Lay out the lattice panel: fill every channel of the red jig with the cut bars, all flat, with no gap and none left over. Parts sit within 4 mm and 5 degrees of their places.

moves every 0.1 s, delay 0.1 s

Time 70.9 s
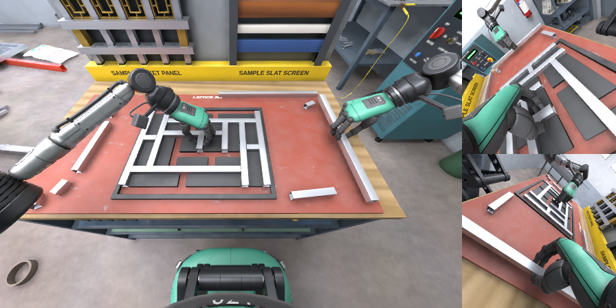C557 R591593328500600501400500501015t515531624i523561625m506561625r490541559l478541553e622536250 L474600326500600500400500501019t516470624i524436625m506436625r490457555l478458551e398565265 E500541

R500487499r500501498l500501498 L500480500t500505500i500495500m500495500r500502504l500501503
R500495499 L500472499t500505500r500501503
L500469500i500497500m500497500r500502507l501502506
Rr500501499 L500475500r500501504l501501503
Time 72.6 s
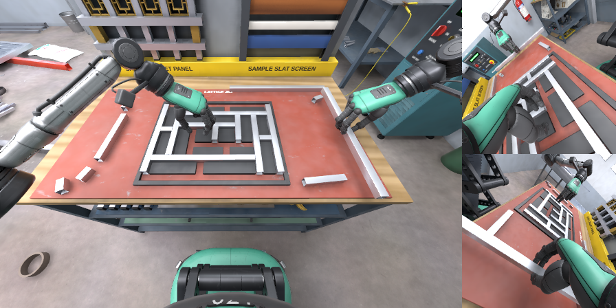C557 R591589328500600501400500501015t515531624i523561625m506561625r490542556l478542551e622536250 L475586326500600500400500501031t515476624i524430625m506430625r490459566l479461560e398561268 E500541

B461544500
B462542500
B466538500
B472532500
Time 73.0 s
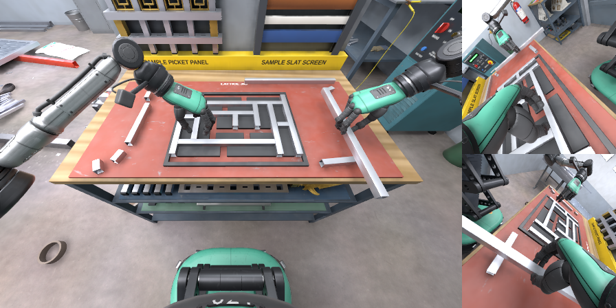C556 R591589328500600501400500501015t515531624i523561625m506561625r490542556l478542551e622536250 L475586326500600501400500501031t515476624i524430625m506430625r490459566l479461560e399561269 E500541

B479524500
L501501502500500500500 B487515500
B494506500
L502500501
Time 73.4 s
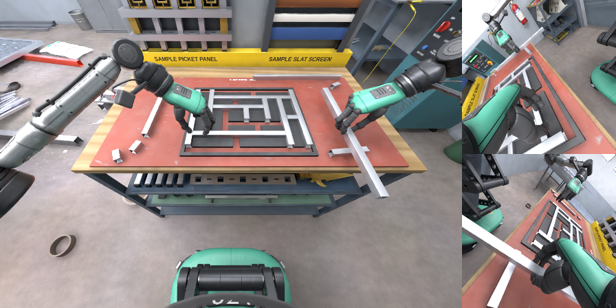C556 R591589328500600501400500501015t515531624i523561625m506561625r490542556l478542551e622536250 L475586326501600501400501501031t515476624i524430625m506430625r490459566l479461560e399561268 E500541

hold
hold
hold
hold
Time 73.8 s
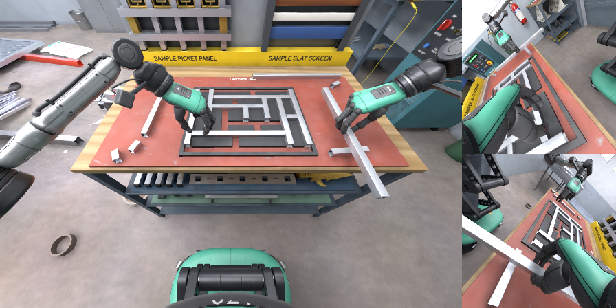C557 R591589328500600501400500501015t515531624i523561625m506561625r490542556l478542551e622536250 L474586326500600501400500501031t515476624i524430625m506430625r490459566l479461560e398561268 E500541

hold
hold
R490499499500506500500 L491500499500501500500
R479499497500512500500 L481500498500503500500t500496500i500502500m500502500l500500499
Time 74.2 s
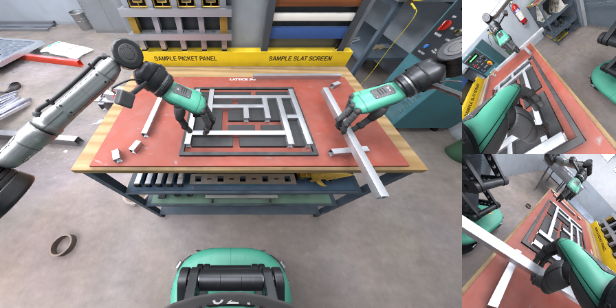C557 R590589328500600501400500503015t515531624i523561625m506561625r490542556l478542551e622536249 L474586325500600501400500502031t515476624i524430625m506430625r490459566l479461560e398561268 E500541

R470499496500517500500 L468501497500505500500t500499500i500501500m500501500l500501500
R467499496500519500500 L460501497500507500500t500496500i500502500m500502500l500500499
R466499496500521501500 L454502497500508500500t500502500i500499500m500499500l500500501
R466499496500521501500 L451502497500508500500
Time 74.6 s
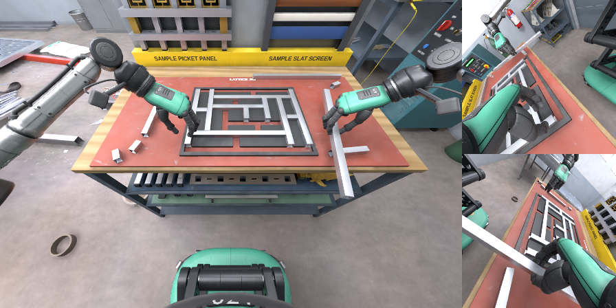C557 R577589327500600500404500528015t515531624i523561625m506561625r490542556l478542551e624535244 L459587325501600501401500511027t515473624i524432625m506431625r490459566l479461559e392559262 E500541

R466499496500520501500 L449503496499508500500i500499500m500499500
R466499496500520500500 L448503497499508500500
R466499496500520500500 L449505497500509501500
R465499496500521501500 L450505497500509501500l500500499
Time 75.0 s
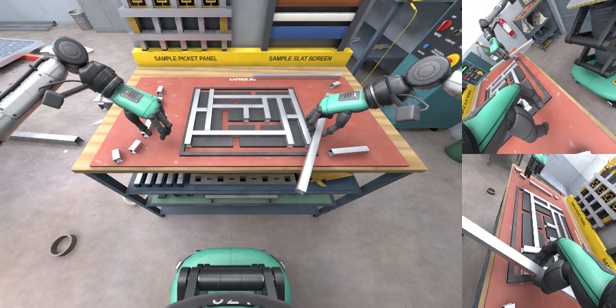C557 R564589326500600500416500554015t515531624i523561625m506561625r490542556l478542551e625535242 L438588323501600501402501522030t515476624i524430625m506430625r490459566l479461560e386557256 E500541

R466499496500521501500 L456508497500508501500e492492492
R466499496500521501500 L463510497499506500500
R466499496500520500500t502513496m499494498 L475512498500504500500
R466500496500520500500e493499518 L485512499
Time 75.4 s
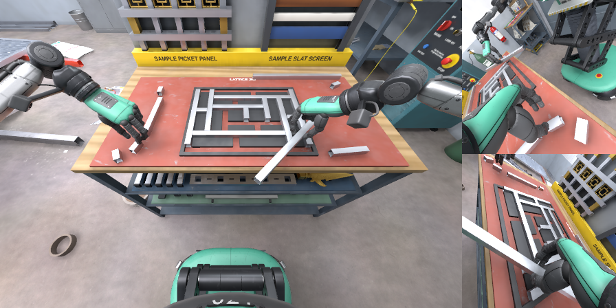C556 R550589324499600500434499575015t515531624i523561625m506561625r490542556l478542551e624535245 L423592322501600501405501530030t515476624i524430625m506430625r490459566l479461559e384555253 E500541

R466500496500521500500e491499522 L494508499500501501500
R466499497500521501500e488500526
R466499496500521501500
R466499496500521500500
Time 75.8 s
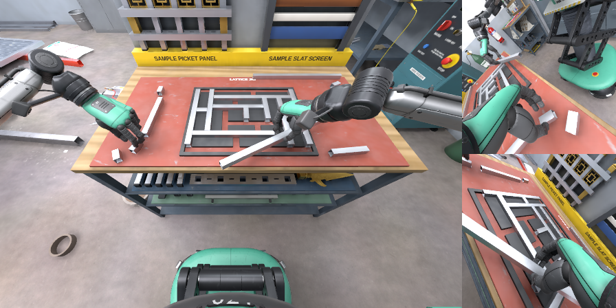C557 R536589323499600501458499591015t515531624i523561625m506561625r490542556l478542551e619535255 L422594322500600501405500531030t515476624i524430625m506430625r490459566l479461559e384555253 E500541

R466499496500521500500
R466500497500521500500
R466503497500520501500
R468506497500519501500
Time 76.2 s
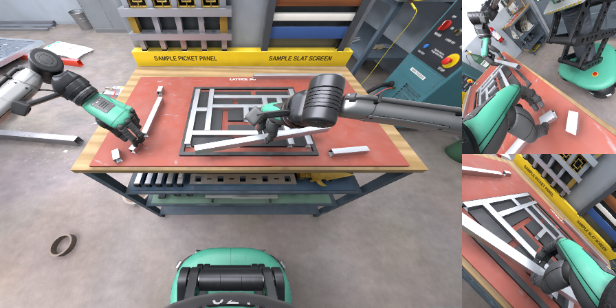C557 R522589322499600501485499599015t515531624i523561625m506561625r490542556l478542551e608538269 L422594322500600501405500531030t515476624i524430625m506430625r490459566l479461559e384555253 E500541

R476510497499515500500
R484511498499510500500e479505517
R493508499500505500500
L500499500
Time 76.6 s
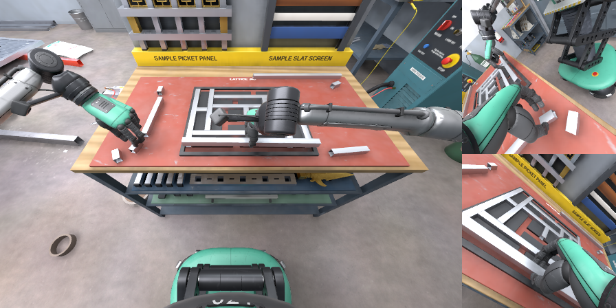C557 R515593321499600500501500600015t515531624i523562625m506561625r490542556l478542551e599541277 L422594322500600501405500531030t515476624i524430625m506430625r490459566l479461559e384555253 E500541

hold
hold
hold
R499502499500499499500 L500505500
R499505499500498499500 L501510500
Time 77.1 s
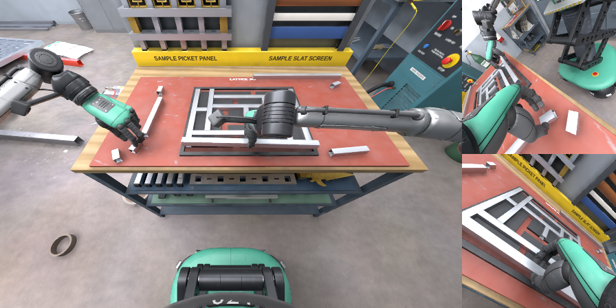C557 R515594321499600501501499600015t515531624i523562625m506561625r490542556l478542551e599541277 L422594322500600501405500531030t515476624i524430625m506430625r490459566l479461559e384555253 E500541

R499508499500498499500 L501514499
R500509500 L500513500t500498500i500502500m500502500
R500509500 L500510500t500493500i500508500m500508500
R500508501 L500506500i500506500m500506500
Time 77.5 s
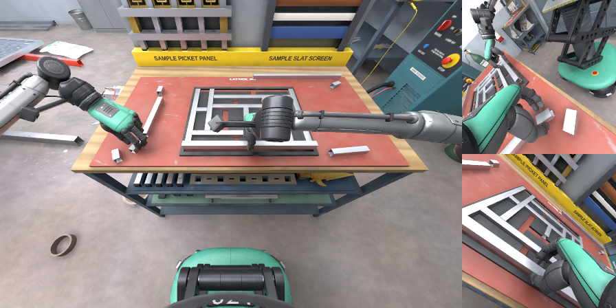C557 R515597321500600501498499600015t515531624i523562625m506561625r490542556l478542551e599543277 L422599322500600501405500531028t515475624i524432625m506431625r490459566l479461559e384557253 E500541

R500508501 Lt500496499i500502499m500502499
R500509500 L500501500t499500500i500502500m500502500
Rt500512497 Lt500502500i500504500m500504500
Lt500503501i500503501
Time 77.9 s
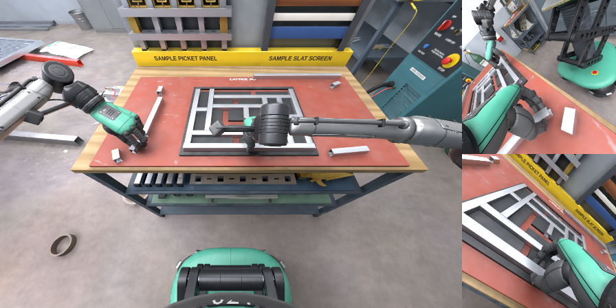C557 R515601321500600501499499600015t515531624i523561625m506561625r490542556l478542551e599544277 L422601322500600501405500531019t515471624i524437625m506437625r490459566l479461559e384557253 E500541

R500500500 Lt500501500i500502500m500502500
Lt500494499i499501499
Lt501489497i499503498m500503498r500500497l500500498
Rt500506498i500497499m500497499 L500495500t501487497i499505498m500505498l501500497
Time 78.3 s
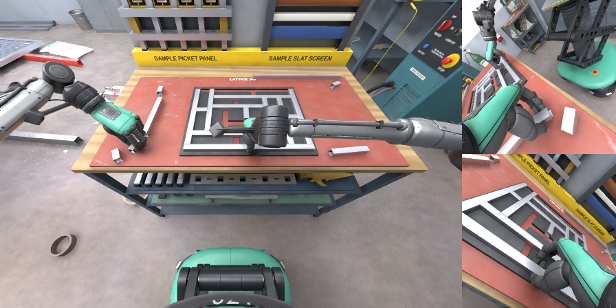C557 R515601321500600501499499600015t515531624i523561625m506561625r490542556l478542551e599544277 L422601322500600501405500531017t515471624i523439625m506439625r490459565l479461559e384557253 E500541

Rt501500500i500500501m500499500 L500487499m500505497
R501499500t500499500i500501500m500501500 L505479500i499506498m499506497r500500497l501499497
Rt500499500i500502500m500502500 L513473501500499500500
R500495500t500499500i500503500m500503500 L528475502500497500500r500500497l500500498
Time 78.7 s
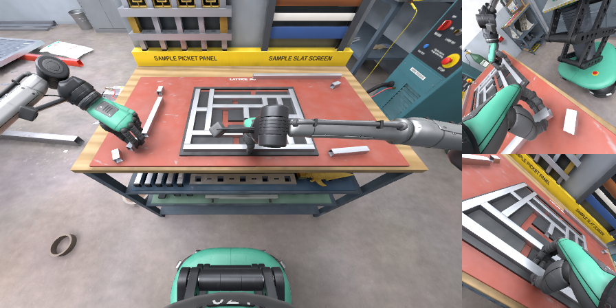C557 R515601321500600501499499600018t515529624i523562626m506562626r490542556l478542551e599544277 L423595322500600501405500531016t515470624i523439625m506439624r491460562l479460556e384555253 E500541

R500489500t500498500i500503500m500503500 L543481503500495500500m500505498r499500497l500500498e507500511
R505481499t500495500i500506500m500506500r500500503l500499503 L553489503500494500500e510504514
R513475499t500496500r500499504 L557495503500494500500r500499497l500499498e513507516
R527476499500499500500r500498507l501498506e523485483 L557499503500493500500e516509517
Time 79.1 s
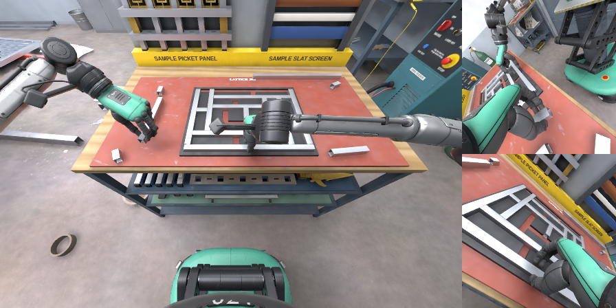C557 R517594321500600501499499600028t515525624i524568626m506568625r490542558l478541553e601541276 L443588324500600501403500524016t515470624i523439625m506439624r490459558l479460553e388557259 E500541

R541481499l500499503e533485470 L558499504500493499500
R552489498500498500500m501500500r500500504e539489458 L557498504500494499500t500489497r499499499l500499499
R555496497r500500502l500500502e537493453 L558499503500494499500
R556499497499498500500r500500502e534495449 L557499503501494500500
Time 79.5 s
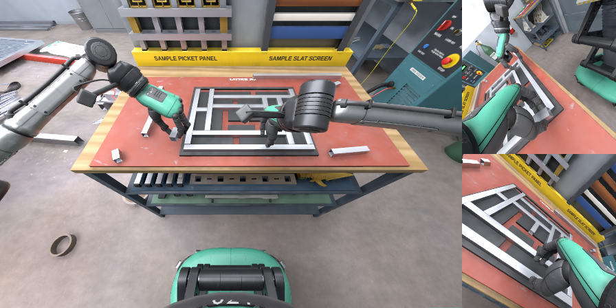C556 R533589321500600501497499600030t515524624i524569626m506569626r490541564l478540556e615537261 L463588325500600500401500516016t515470624i523439625m506439624r490458557l478459552e396560267 E500541

R555500498e529494449 L557500504501493500500r500499499
R555500498500499499500r500500502l501500502e524493449 L557500504501493500500
R555500498500499499500 L557501503500494499500
R555499497500498500500 L553503503500494499500
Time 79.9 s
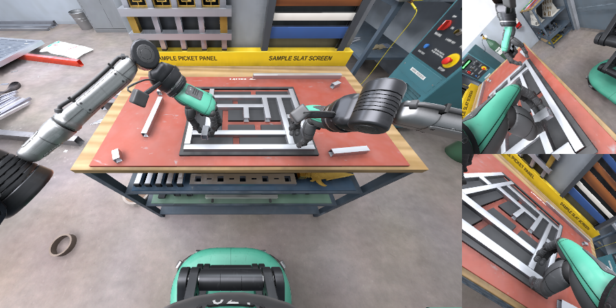C557 R555589319500600501495499600030t515524624i524569626m507569625r490540566l479539559e625534240 L486588327500600500400500507016t515470624i523439625m506439624r490458556l478458551e408562275 E500541

R555500497 L547508503500495499500
R555500498500498500500 L535512502501496500500
R555501498 L520513501
R552503498 L509510501
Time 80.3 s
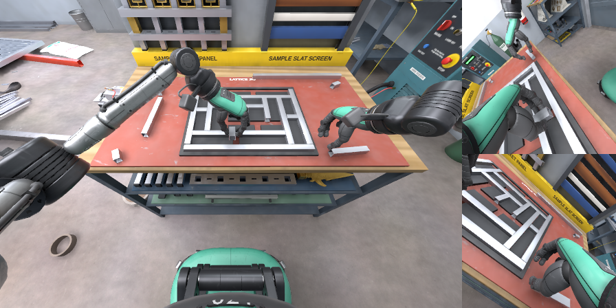C557 R577589318500600500492499600030t515524624i524569626m507569625r490541566l479539559e628532223 L503592328500600500400500501016t515470624i523439625m506439624r490457556l478458551e418565279 E500541

R545507498500499500500
R534511499
R522513499
R512511499 L499500500500499500500
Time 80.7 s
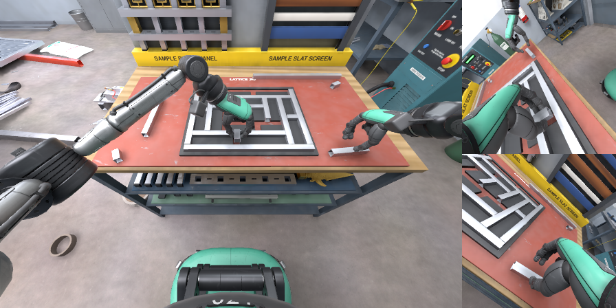C557 R594593318500600500491500600030t515524624i524569626m507569625r490541566l479539559e628531216 L505594328500600501400500501016t515470624i523439625m506439624r490457556l478458551e418565279 E500541

hold
R501501500
hold
hold
hold
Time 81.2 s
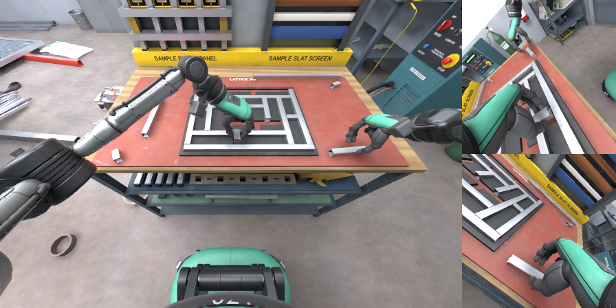C557 R596595317500600500491500600030t515524624i524569626m507569625r490541566l479539559e628531215 L505594328500600501400500500016t515470624i523439625m506439624r490457556l478458551e418565279 E500541

hold
R499500500
hold
R499500500
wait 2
R500504500 L500501499500501500500
R500509500500499500500 L500504500
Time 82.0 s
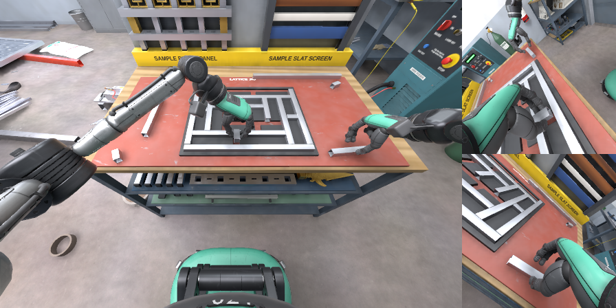C557 R595595318500600500491500600030t515524624i524569626m507569625r490541566l479539559e628531216 L505594328500600501400500500016t515470624i523439625m506439624r490457556l478458551e418565279 E500541

R500513500 L500507500
R500513499t500503500i500496500m500497500 L500509500
R500510499t500508500i500491500m500491500 L500508499
R500507500t500502500i500498500m500499500 L499508500
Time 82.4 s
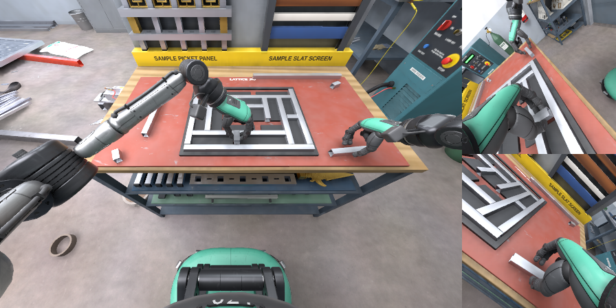C557 R595600318500600500490500599027t515526624i524567626m507567626r490541566l479539559e628531217 L505597328500600501400500501016t515470624i523439625m506439624r490457556l478458551e418567278 E500541

Rt501506499i500497499m499497499r500500499l500500499 L499508500
R500501500t500503500i500495500m500495500l500499500 L500509500
Ri500495500m500495500 L500506499i500505499
Rt500499500i500499500m500500499l500500501
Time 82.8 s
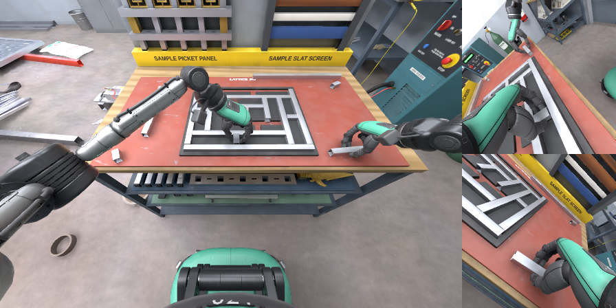C557 R595601318500600500490500600017t515530624i524562626m506562626r490541566l479539559e628531217 L504600328500600501400500501016t515470624i523439625m506439624r490457556l478458551e418568278 E500541

Rt501506498i499499498m500500498l500501500
Rt501511496i499498498m500497498r500500497l500501498
Rt501513496i499495498m500495498l501500497
R500495500t501511497r500500497l501500497 L500500500t501494498i500502499m500503499
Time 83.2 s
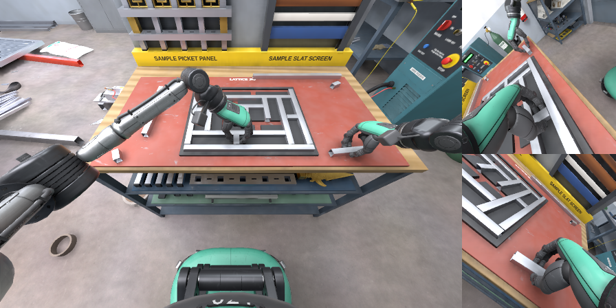C557 R595601318500600500490500600016t515532623i523563625m507563625r490541564l479540558e628531217 L504600328500600501400500501016t514470624i524439625m506439624r490457556l478458551e418568277 E500541

R500487500r500500497l501501498 L500499500t499500500i499500500m500501500
R496479502500498500500l500500498 Lt500501500i500499500m500499500
R487473504500495500500r500500497l500500498 L500498500t500502500i500498500m500498500
R474474508500490500500l500500498 L500494500t500502500i500497500m500497500
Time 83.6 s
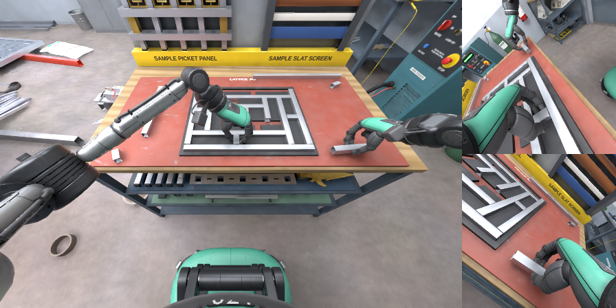C557 R595596318500600500489500599016t515532623i523563625m507563625r490541561l479540555e628531217 L504600328500600501400500501018t514472624i524438625m506438625r490457556l478458551e418568278 E500541

R462481512500485500500r500500497l500501498 L500488500t500502500i500497500m500497500
R455490516500481500500 L495482499500499500500t500503500i500495500m500495500r500500503l500501501
R452496517500480500500r499501498l500501498 L486476498500496500500i500495500m500495500r500501504l501502505
R452499517500480500500 L471476496500492500500t501502500r500502507l500501504
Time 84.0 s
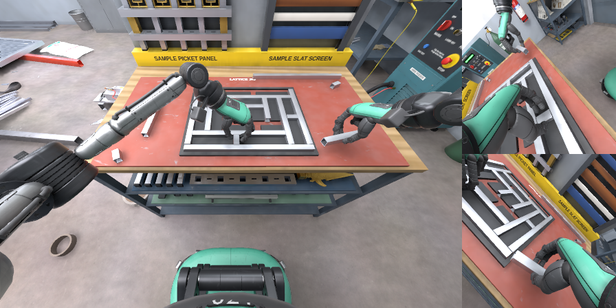C557 R579589323500600500468500595016t515532623i523563625m507563625r491540558l479541553e628533229 L503595328500600501400500500026t514474624i524434625m506434625r490458557l478459552e416566278 E500541

R452499516500480500500e492503541 L457481494500488500500l500501503e461492481
R452499516500480500500r500501499l500501499 L447491492500486500500r500500503l500500502e454493473
R452499516501480500500 L443496491500486500500r500500502e453493467
R452501516500480501500 L443500491499487500500r500500502l501500502e456492464
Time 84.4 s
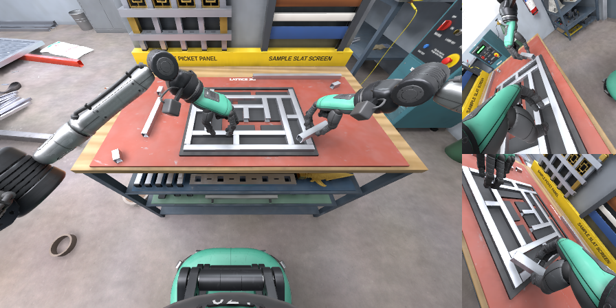C556 R560589330501600500443500582016t515532623i523563625m507563625r490542557l478542551e623535246 L486589325500600501401501483029t515475624i524431625m506431625r490459563l478460556e399563268 E500541

R452500517500480501500 L443500491499488500500r500500502
R452499517501480500500 L443500491499489500500r500500502l500500502
R452499516501481500500 L443500491500490500500
R452499516501481500500e470503539 L443501491500491500500l500500501
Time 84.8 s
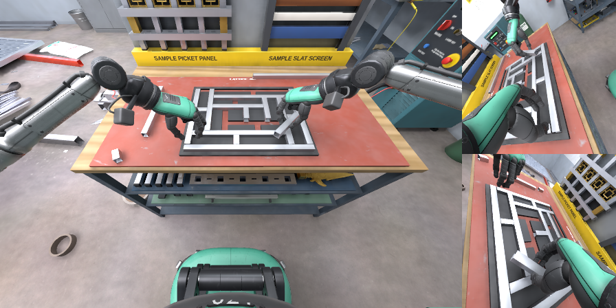C557 R541589337501600500422500563016t515532623i523563625m507563625r490542556l478542551e614537262 L463589321501600501406501467030t515476624i524431625m506431625r490459566l478460558e384557252 E500541

R452499516500480501500r500501499e466503538 L443501491499492500500
R452500516500480500500e462504537 L443500491499493500500
R452500517500480501500e459506534 L443500491500495501500
R453500517501481500500 L444501491500496501500
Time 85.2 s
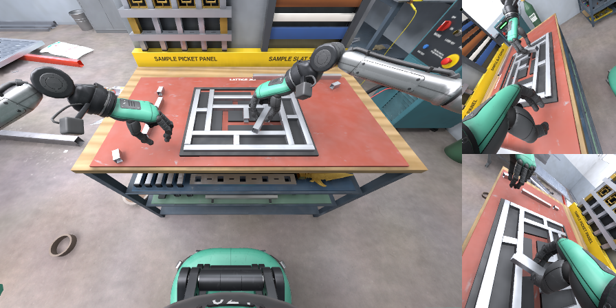C556 R522589344501600500408501539016t515532623i523563625m507563625r490543556l478542551e599539278 L440589318501600501410501457030t515476624i524431625m506431625r490459566l478460559e374545236 E500541

R453499517501481500500 L443501492500496500500
R454502515501481500500 L447504492
R458507514500482500500 L453507492499498500500
R467510512500486500500 L465511494
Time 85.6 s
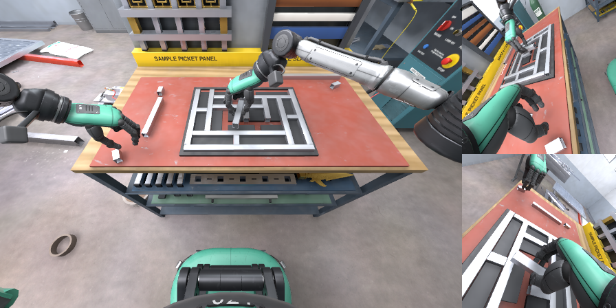C556 R503590351501600500401501513016t515532623i523563625m507563625r490543556l478542551e578541288 L419590315501600502412501453030t515476624i524431625m506431625r490459566l478460559e371532226 E500541

R479512508501491500500 L477512496
R489510504501496501500 L489509498
L496504499
hold
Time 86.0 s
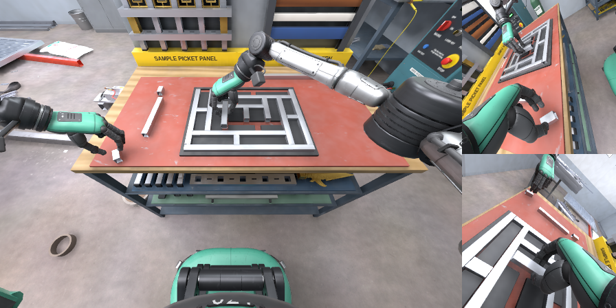C557 R495594353500600500400500502016t515532623i523563625m507563625r490543556l478542551e569544290 L410594314501600501412501452030t515476624i524431625m506431625r490459566l478460559e371530225 E500541

hold
L500500499
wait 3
R501499500
hold
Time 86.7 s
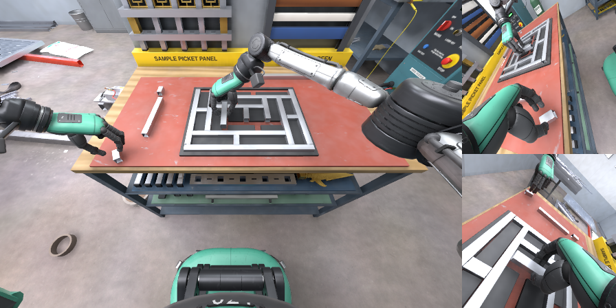C556 R495594354500600500400500502016t515532623i523563625m507563625r490543556l478542551e570544290 L410594313500600501412501452030t515476624i524431625m506431625r490459566l478460559e371530225 E500541

hold
hold
R501502500500499500500 L500505500
R502505500501498500500 L501510500
R502508499 L501513500
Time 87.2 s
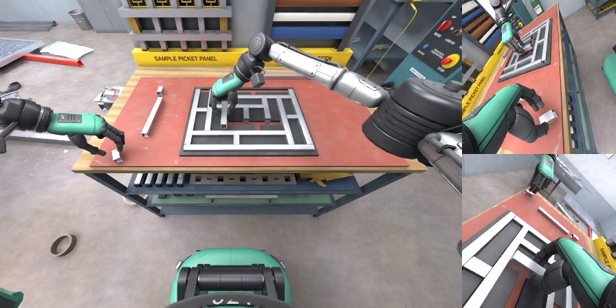C556 R495595354500600501400500501016t515532623i523563625m507563625r490543556l478542551e569544290 L410596314500600501412501452030t515476624i524431625m506431625r490459566l478460559e371531225 E500541

R501508499 L500512500t500498500i500502500m500502500
R500508499 L500509500t500493500i500507500m500508500
R500508500e498500501 L500507500t500494500i500506500m500505500
R500509500 Li500501500m500501500r500500499
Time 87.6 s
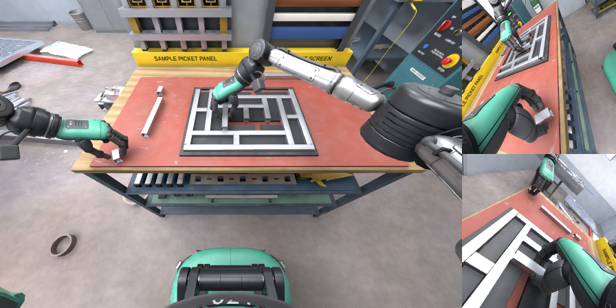C556 R496598354500600501400500500016t515532623i523563625m507563625r490543556l478542551e570545290 L410600314500600501412501452022t515472624i524435625m506435625r490459566l478460559e371532226 E500541

R500509500 Lt500500501i500501500m500501500r500501500
Lt500502500i500504500m500504500
R500502500 Li500504500
Li500505500m500505500
